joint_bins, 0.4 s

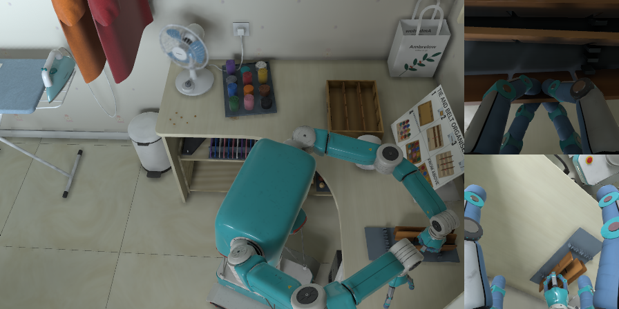R joints 125 51 -93 84 -56 92 134, 480 -144 294, 0 0 -100, -21 98 0, 126, tips 0 -73 123, 72 0 123, 0 72 123, -72 0 123. L joints 92 30 -81 52 -85 84 107, 611 153 53, 0 1 -100, 39 92 1, 5, tips 0 10 122, 10 0 122, 0 -8 122, -8 0 122. Torso joints 322. Base. Camera 317 -709 1621, -30 50 -81, 90 43 -7

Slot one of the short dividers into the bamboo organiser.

128 128 128 128 128 128 128 255 128 128 128 128 128 128 128 128 128 128 128 128 143 137 133 133 135 145 129 0 128 128 128 128 128 128 128 128 128 128 128 128 128 128 128 128
